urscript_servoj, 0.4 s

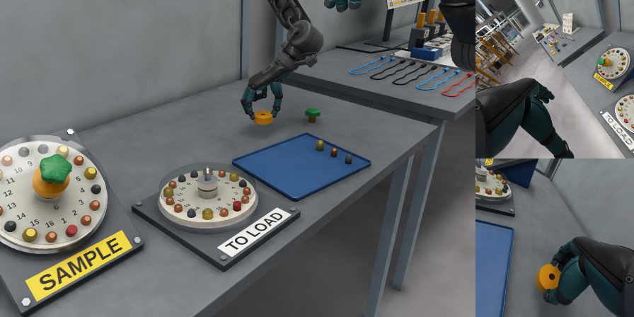R joints -34 59 -42 128 -27 -76 117, 187 -309 70, 0 0 -100, 76 -65 0, 41, tips 15 18 124, 24 75 125, 6 74 125, -10 40 59. L joints 27 -7 -20 122 -11 -115 15, 499 94 436, 0 0 -100, -100 0 0, 96, tips 15 12 123, 21 -106 124, 4 -106 125, -13 -107 122. Torso joints 562. Base. Camera 1038 378 507, -65 -60 -47, -68 73 1
servoj([-0.5912, 1.0372, -0.7384, 2.2253, -0.4764, -1.3340, 2.0368]) # right
rq_move(145) # right
set_thumb([0.015, 0.018, 0.124]) # right
set_index([0.024, 0.075, 0.125]) # right
set_middle([0.006, 0.074, 0.125]) # right
set_ring([-0.010, 0.040, 0.059]) # right
servoj([0.4729, -0.1216, -0.3569, 2.1333, -0.1911, -2.0046, 0.2546]) # left
rq_move(0) # left
set_thumb([0.015, 0.012, 0.123]) # left
set_index([0.021, -0.106, 0.124]) # left
set_middle([0.004, -0.106, 0.125]) # left
set_ring([-0.013, -0.107, 0.122]) # left
set_torso([0.562])
set_base([0.000, 0.000, 0.0000])

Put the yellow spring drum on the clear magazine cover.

servoj([-0.3372, 0.8852, -0.7329, 2.2047, -0.3208, -1.4042, 1.7450]) # right
rq_move(185) # right
set_thumb([0.017, 0.038, 0.120]) # right
set_index([0.023, 0.063, 0.123]) # right
set_middle([0.006, 0.066, 0.123]) # right
set_ring([-0.010, 0.041, 0.057]) # right
